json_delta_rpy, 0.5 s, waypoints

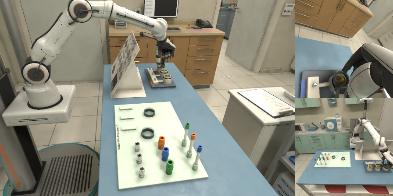R 742 257 71, 0 -1 -100, 56 83 -1, 27, tips 21 33 176, 21 100 178, 9 62 103, -14 57 91, -30 56 83. Base. Camera 440 -939 541, 15 84 -52, 99 -16 4

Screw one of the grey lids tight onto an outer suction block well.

{"arm": {"position": {"x": -1.1, "y": 0.0, "z": 0.0}, "rotation": {"roll": -0.3, "pitch": -0.1, "yaw": -20.3}, "grip": 0.08, "thumb": {"thumb_x": 0.8, "thumb_y": 13.2, "thumb_z": -2.8}, "index": {"index_x": 2.1, "index_y": -15.2, "index_z": -3.1}, "middle": {"middle_x": 0.0, "middle_y": -0.2, "middle_z": -8.7}, "ring": {"ring_x": 0.1, "ring_y": 1.0, "ring_z": -7.7}, "little": {"little_x": 1.0, "little_y": 1.9, "little_z": -6.6}}, "base": {"forward": 0.0, "left": -0.1, "turn_left": 0.0}}
